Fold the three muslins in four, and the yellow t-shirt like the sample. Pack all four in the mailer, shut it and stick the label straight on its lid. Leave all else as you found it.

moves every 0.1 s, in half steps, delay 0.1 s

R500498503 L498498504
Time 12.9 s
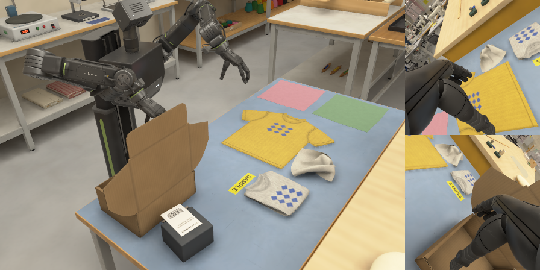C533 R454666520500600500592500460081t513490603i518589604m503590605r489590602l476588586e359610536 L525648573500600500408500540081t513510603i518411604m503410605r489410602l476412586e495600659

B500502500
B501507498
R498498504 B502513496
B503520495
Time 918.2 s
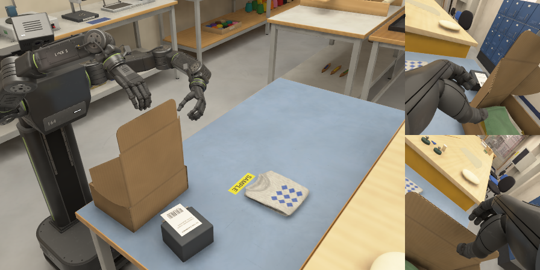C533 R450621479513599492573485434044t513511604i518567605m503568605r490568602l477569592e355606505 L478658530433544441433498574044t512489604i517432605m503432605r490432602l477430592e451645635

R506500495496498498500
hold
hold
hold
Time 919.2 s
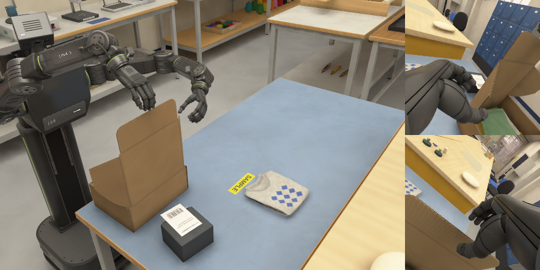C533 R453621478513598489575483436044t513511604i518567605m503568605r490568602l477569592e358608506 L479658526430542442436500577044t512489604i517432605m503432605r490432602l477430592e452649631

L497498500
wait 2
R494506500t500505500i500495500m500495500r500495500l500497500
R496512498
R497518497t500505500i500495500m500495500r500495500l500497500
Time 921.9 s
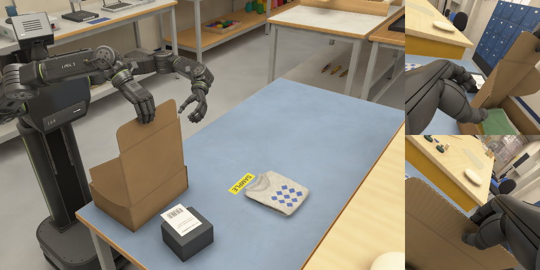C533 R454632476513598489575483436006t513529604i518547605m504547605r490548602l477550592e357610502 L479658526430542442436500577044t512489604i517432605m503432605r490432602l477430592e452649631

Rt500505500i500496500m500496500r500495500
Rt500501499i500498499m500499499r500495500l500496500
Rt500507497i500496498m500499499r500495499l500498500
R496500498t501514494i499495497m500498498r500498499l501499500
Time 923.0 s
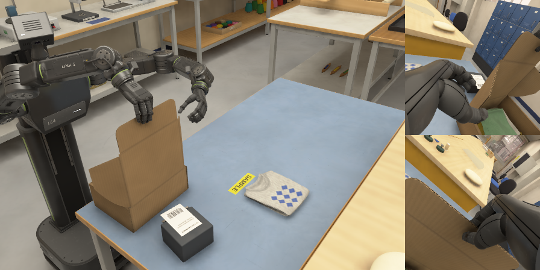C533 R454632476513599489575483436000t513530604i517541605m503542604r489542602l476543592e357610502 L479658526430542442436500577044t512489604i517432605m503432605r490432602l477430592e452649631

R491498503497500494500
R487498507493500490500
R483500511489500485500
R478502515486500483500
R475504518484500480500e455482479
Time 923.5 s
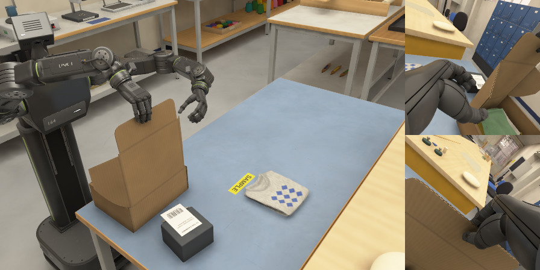C533 R453632477518597485574477437000t513530604i517541605m503542604r490542602l476543591e352607500 L479658526430542442436500577044t512489604i517432605m503432605r490432602l477430592e452649631

R474506519481500477500e456490473
R474508519480500475500e460498472
R474512519480500475500e465496478
R475516518480500475500
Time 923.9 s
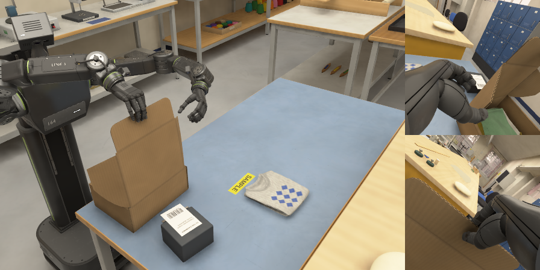C533 R450632480529593476570462440000t513530604i517541605m503542604r490542602l476544592e344604495 L479658527430542442436500577044t512489604i517432605m503432605r490432602l477430592e452649631

R477518516480500475500
R480524513480500475500
R481528512481502477500l502498500
R484532512482502478500
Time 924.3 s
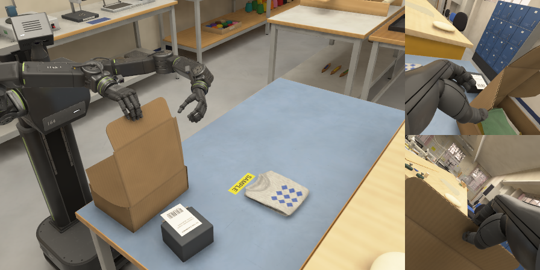C533 R446633483545581463562442448000t513531604i518542605m503542604r489542602l476544592e338603493 L479658527430542442436501577044t512489604i517432605m503432605r490432602l477430592e452649631

R487534509485500481500
R490532507488500484500e506510495
R493528504492500488500
R496520501495502494500i499494497r501496498l499498499
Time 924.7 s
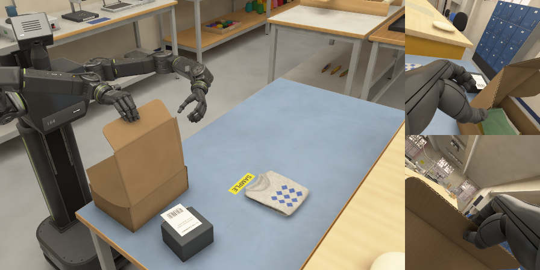C533 R443637486554571455554429454000t513532604i518543605m503543604r489543603l477543592e337604491 L479658526430542442436500577044t512489604i517432605m503432605r490432602l477430592e452649630

hold
hold
hold
R500510497499500499500
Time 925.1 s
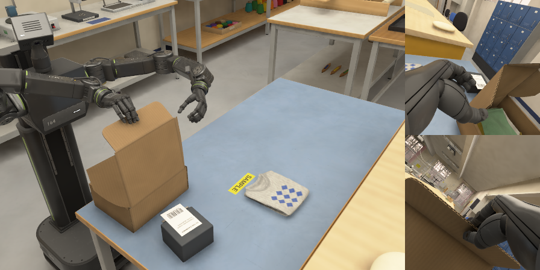C533 R442638486556568453552426456000t513532604i517542605m503543604r490543602l476542591e337604491 L479658526430542442436500577044t512489604i517432605m503432605r490432602l477430592e452649631

R500516497496500496500
R499522499496500493500
R499528499493502490500
R499530499490502490500t502514495i500494497r500498499l501500500
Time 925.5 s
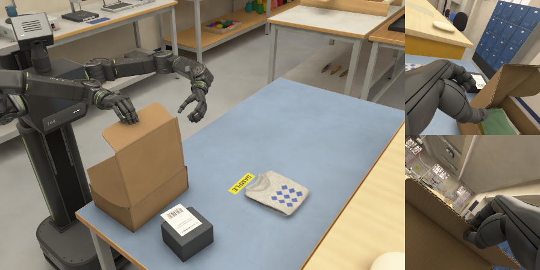C533 R442639487558565451550424458000t513532604i517543605m503543604r490543602l476542591e338605491 L479658526430542442436500577044t512489604i517432605m503432605r490432602l477430592e452649631

R497534500488502487500
R497534500488502487500e524520497
R496536501488500484500e527522497
R497536500489500485500e528524498
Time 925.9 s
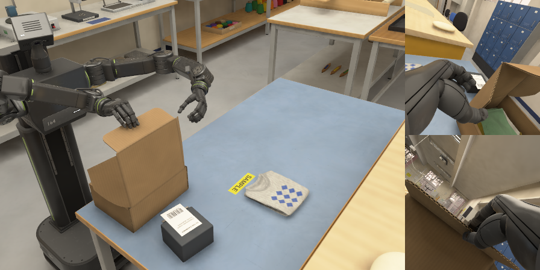C533 R442643487563556446543417464000t513531604i517543606m503544604r489543602l477542591e341608490 L479658526430542442436500577044t512489604i517432605m503432605r490432602l477430592e452649631

R500538500491500487500e530522502
R504540499493500493500e534498531
R504538496495500494500e539472559
R506532495497502497500e539464571
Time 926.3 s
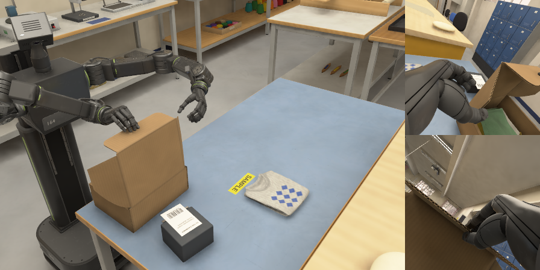C533 R441646487568546443535411470002t513531604i517545606m503546605r489544603l477542591e345609491 L478658527430542442436501577044t512489604i517432605m503432605r490432602l477430592e452649631

R504526493500502500500e532472563
Ri500489495r501496498e520486539
hold
hold
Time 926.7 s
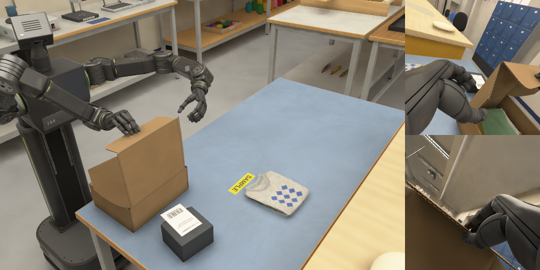C533 R442650487570540441531408474006t513529605i517547607m503549606r489546603l477542591e350604502 L479658527430542442436501577044t512489604i517432605m503432605r490432602l477430592e452649630

hold
hold
R502506496507500507500
R502498496511502512500e484498485
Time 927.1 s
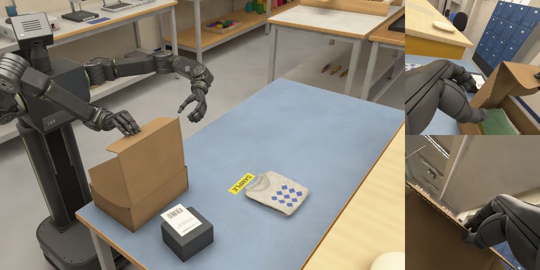C533 R442650487570541441531409474007t513529605i518547607m503549607r489546603l477542591e351603503 L479658527430542442436500577044t512489604i517432605m503432605r490432602l477430592e452649631

R502490496516502518500e471496475
R500480497518502522500e461496468
R502474496520500525500e459496468
R503470494522500526500i499488495m501491496r500497499e460498469
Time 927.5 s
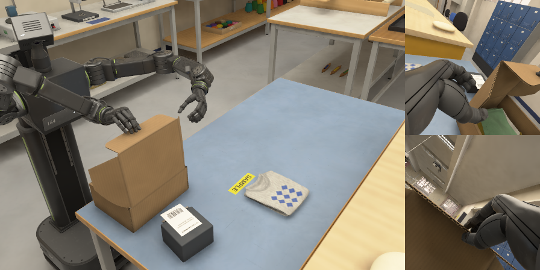C533 R442648487566549443537413468006t513529604i518546607m503549606r489546603l477542591e346602500 L479658526430542442436500577044t512489604i517432605m503432605r490432602l477430592e452649631

R506470492522500526500e467502471
R507472490522500523500e478506474
R510478490518500519500e487508480
R509482492514500515500e493510484
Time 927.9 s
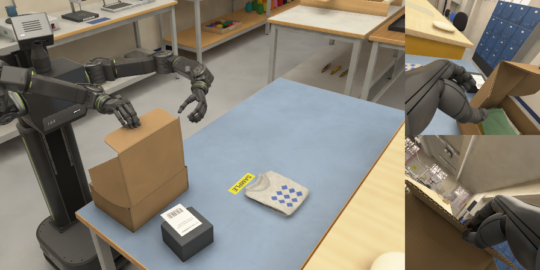C533 R443642486557566451550425457001t514531604i519544606m504545605r489544602l477542591e340602495 L479658526430542442436500577044t512489604i517432605m503432605r490432602l477430592e452649631

hold
hold
Ri498491496m500496498r501498499
R499502499501500501500
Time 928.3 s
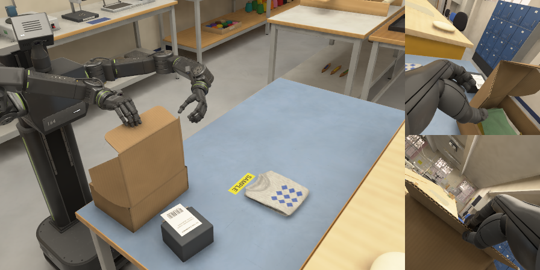C533 R444640485554571454553429454000t514531604i519543606m504544605r489544602l477542591e338603493 L479658526430542442436500577044t512489604i517432605m503432605r490432602l477430592e452649631

R499502499
Rt501511497i499493498m500497499r500499500
Rt500504499i500498500m500499500r499500500
Rt500499500i501500500m500501500r500501500
Rt500498500i500501500r500501500l500502500
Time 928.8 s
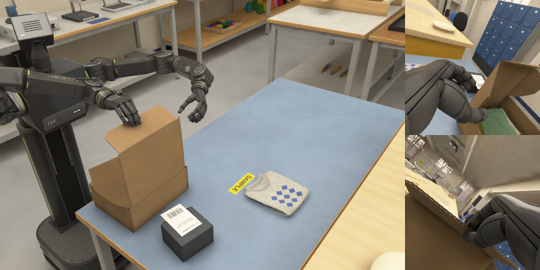C533 R444640485554571454554429454002t513531604i518545606m503545606r489544602l477542591e338603493 L479658526430542442436500577044t512489604i517432605m503432605r490432602l477430592e452649631

Rt500498500i500501500m500502499r500502500l500503500
Rt500498500i500502500m500503500r500503500l500503500
Rt500494500i500506500m500507500r500507500l499507500
Rt500489500i500516499m500511500r500510500l499515500
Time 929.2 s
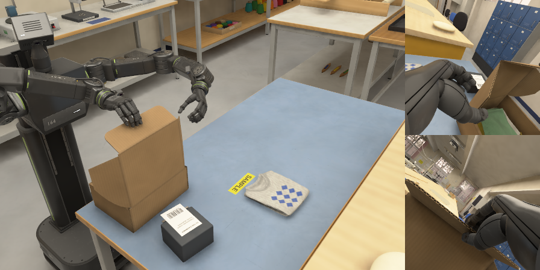C533 R444640485553571454554430453007t513528604i518547606m503548605r489547602l477545591e338603493 L479658526430542442436500577044t512489604i517432605m503432605r490432602l477430592e452649631

Rt500484500i500521497m500514500r500514500l499517501
Rt500485500i499521497m500515500r500516500l500517501
Rt500491500i500509499l501510500
Rt499497500i500500501m500505500l501507499
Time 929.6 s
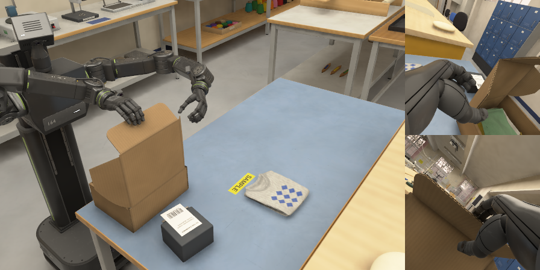C533 R444641485553571454554430453043t513512604i518570604m503565605r489564602l476565592e338603493 L479658526430542442436500577044t512489604i517432605m503432605r490432602l477430592e452649631

hold
hold
hold
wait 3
R488490508
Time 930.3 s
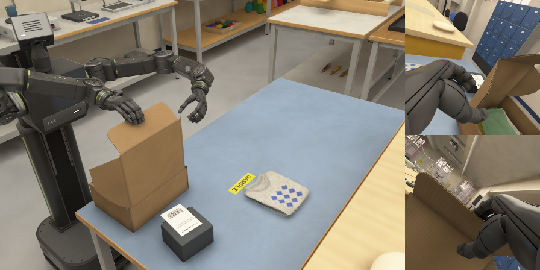C533 R444640485553571454554430453045t512511604i518568605m503568605r489568602l477570591e338603493 L479658526430542442436500577044t512489604i517432605m503432605r490432602l477430592e452649631

R478478515
R465468524
R455462528
R452470525507496499500e458480499
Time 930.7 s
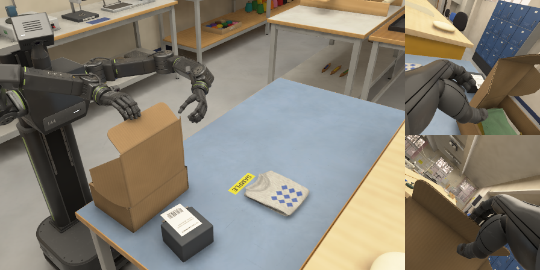C533 R440637488554571454554430453045t512511604i518568605m503568605r489568602l477570591e336601493 L479658526430542442436500577044t512489604i517432605m503432605r490432602l477430592e452649631

R451480515516492499500e448488486
R451490497526488498500e436504470
R448496480533486500500e425518455
R442498464535484500500e415530448
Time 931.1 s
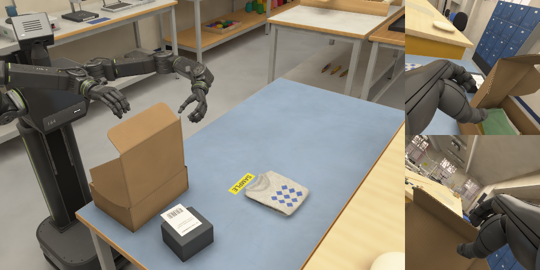C533 R432634490556575465556434449045t512511604i518568605m503568605r489568602l477570591e327599491 L479658526430542442436500577044t512489604i517432605m503432605r490432602l477430592e452649631

R435500457535482500500e407536447
R431502450534482498500e403542452
R430502445535484497500e404548459
R433502443537484498500e411556463
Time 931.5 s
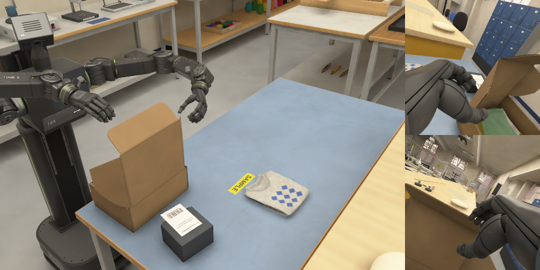C533 R421634483559580488561446442045t512511604i518568605m503568605r489568602l477570591e310605482 L479658526430542442436500577044t512489604i517432605m503432605r490432602l477430592e452649631

R437504441535484500500e420566465
R444506440535484500500e433564470
R448510442535484500500
R452514440535484497500
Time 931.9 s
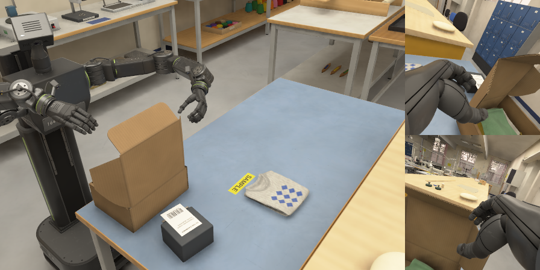C533 R410635473560579512567459438045t512511604i518568605m503568605r489568602l477570591e294616475 L479658526430542442436500577044t512489604i517432605m503432605r490432602l477430592e452649631

R453522438535484497500
R453532435534484498500
R454540433534484498500
R458544438534482498500
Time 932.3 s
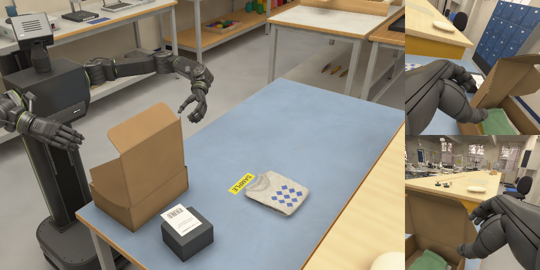C533 R402640462558573535573472437045t512511604i518568605m503568605r489568602l477570591e286627472 L479658526430542442436500577044t512489604i517432605m503432605r490432602l477430592e452649631

R466544444535482500500
R475542452535484500500
R487542460535484500500
R507544466534484498500
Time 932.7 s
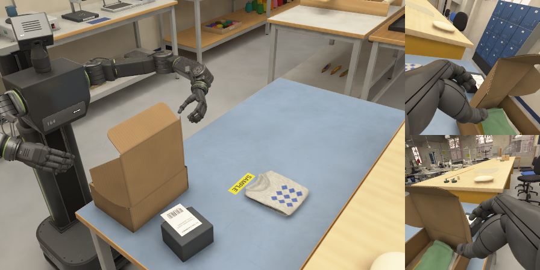C533 R396648452554563556579486441045t512511604i518568605m503568605r489568602l477570591e285637469 L479658526430542442436500577044t512489604i517432605m503432605r490432602l477430592e452649631

R528548468533484497500
R546544470530486497500e580540480
R553538472526488498500e588544483
R550528480518492499500e580542488
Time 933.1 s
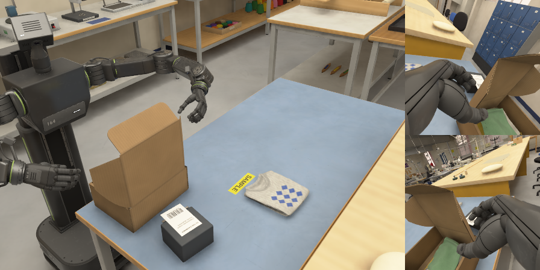C533 R401655447548549573585496447045t512511604i518568605m503568605r489568602l477570591e294643466 L479658526430542442436500577044t512489604i517432605m503432605r490432602l477430592e452649631

R541518489514496500500e564532495
R526508495508498500500
hold
hold
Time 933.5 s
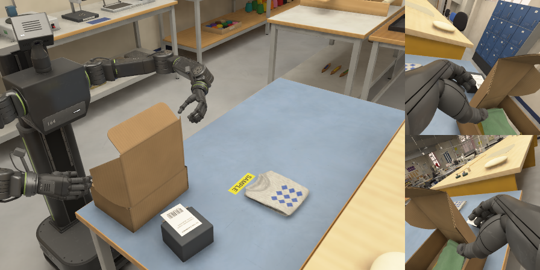C533 R408658444545543578587500450045t512511604i518568605m503568605r489568602l477570591e306649464 L479658526430542442436500577044t512489604i517432605m503432605r490432602l477430592e452649631

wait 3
R500498503
hold
hold
R498498504
hold
hold
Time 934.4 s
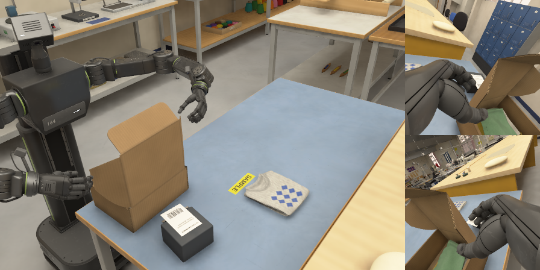C533 R408658445545543578586500450045t512511604i518568605m503568605r489568602l477570591e307650464 L479658526430542442436500577044t512489604i517432605m503432605r490432602l477430592e452649631

R499498501
R500498503 L497500500
R503500506 L494500497
R504500510 L490500493
R507502513e507514499 L488500490e502510490
R508502514 L485502487e502516490
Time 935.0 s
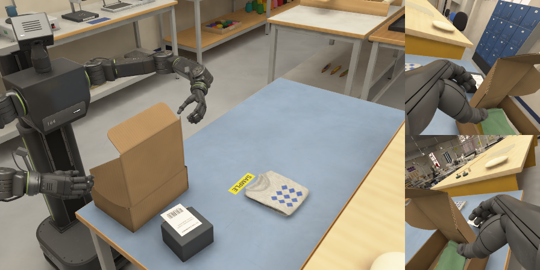C533 R409658445545543578586500450045t512511604i518568605m503568605r489568602l477570591e307650464 L478658525430542442436500577044t512489604i517432605m503432605r490432602l477430592e452649631

R511502515 L484504485
R512502516500502497500e507512499 L482504484
R512502519e509518497 L482504484
R511502520 L481504485
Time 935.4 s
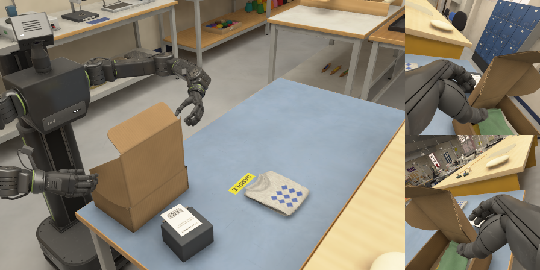C533 R412659448546542578586500449045t512511604i518568605m503568605r489568602l477570591e308651464 L475659522430542442436500577044t512489604i517432605m503432605r490432602l477430592e452651629

R511500520 L481502485
R506500521 L478500491
R501498524 L476500495
R496500525 L473498501
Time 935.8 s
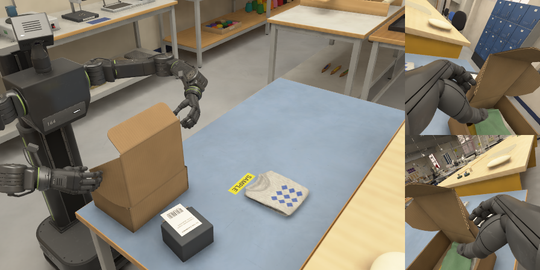C533 R414659451546542578586500449045t512511604i518568605m503568605r489568602l477570591e308653464 L472660520430542442436500577044t512489604i517432605m503432605r490432602l477430592e452651629

R495500527 L473498501
R498500527 L473498498
R501498527 L473500495
R503498527 L473500492
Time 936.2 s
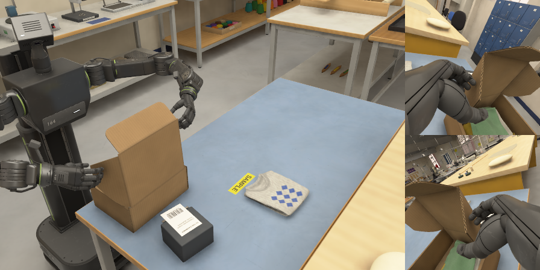C533 R413660456547542578586499449045t512511604i518568605m503568605r489568602l477570591e305653464 L467660519430542442436500577044t512489604i517432605m503432605r490432602l477430592e452651631

R505500528 L475500491
R506500527 L475500488
R509500524 L476500486
R511500523 L476500486
